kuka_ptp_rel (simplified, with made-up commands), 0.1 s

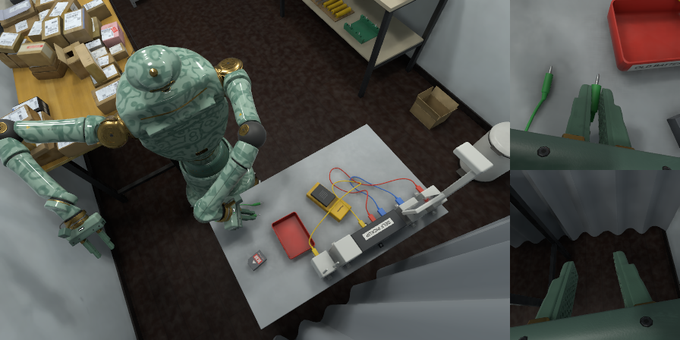R joints 50 121 -52 133 83 -24 -143, 445 -443 179, 74 9 -67, 13 -99 0, 40. L joints 112 -7 -117 71 -138 126 100, 557 58 75, 20 62 -76, 94 -33 -2, 10. Torso joints 227. Base. Camera 886 27 1104, -43 12 -90, 47 88 -11

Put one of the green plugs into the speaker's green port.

R: PTP_REL {A1 0.01, A2 0.00, A3 0.01, A4 0.03, A5 -0.03, A6 -0.03, A7 0.06}
L: PTP_REL {A1 2.33, A2 -0.04, A3 0.55, A4 -0.83, A5 0.80, A6 -0.83, A7 -3.84}
L: GRIP(4.9)
